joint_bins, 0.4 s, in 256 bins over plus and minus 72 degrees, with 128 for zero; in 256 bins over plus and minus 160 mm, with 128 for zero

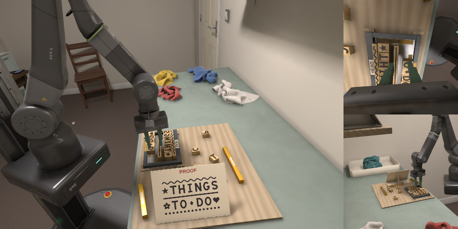R joints -37 33 114 1 33 91, 375 159 64, 0 0 -100, -81 -58 0, 33. Torso joints 431. Base. Camera 681 -294 519, -38 76 -53, 92 39 -9

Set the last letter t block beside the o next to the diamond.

137 137 106 128 141 50 87 128 128 128 128
